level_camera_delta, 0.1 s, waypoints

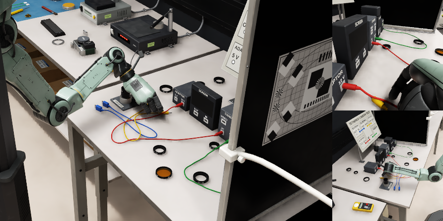R 14 1073 1644, 44 87 23, 47 -1 -88, 21, tips 22 28 128, 23 84 130, 8 53 89, -13 49 79. Base. Camera 1098, 3 55 83, 100 -5 0

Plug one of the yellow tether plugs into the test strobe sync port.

R503503504503503502494t500505500i500495500m500500500r500499500 B500500500
